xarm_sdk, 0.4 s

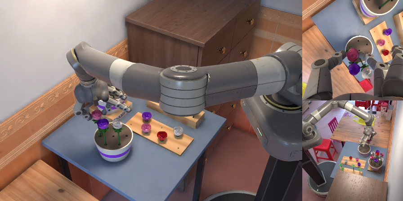R 636 -218 987, -4 -18 -98, -97 -21 8, 34, tips 0 -31 175, 30 115 165, 0 27 178, -30 112 167. Base. Camera 574 713 1827, -11 -75 -65, -99 15 0
arm.set_servo_cartesian([636.0, -218.5, 986.8, 175.2, -9.7, -76.8])
arm.set_gripper_position(189)
arm.move_thumb(0.0, -30.6, 175.5)
arm.move_index(30.3, 114.7, 164.7)
arm.move_middle(0.0, 26.6, 177.6)
arm.move_ring(-30.3, 112.2, 167.3)
base.move(0.0, 0.0, 0.0)

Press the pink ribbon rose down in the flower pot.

arm.set_servo_cartesian([636.4, -215.6, 986.7, 175.2, -9.7, -76.8])
arm.set_gripper_position(98)
arm.move_thumb(0.0, -27.9, 174.3)
arm.move_index(30.3, 104.4, 171.5)
arm.move_middle(0.0, 23.1, 176.4)
arm.move_ring(-30.3, 106.2, 171.3)
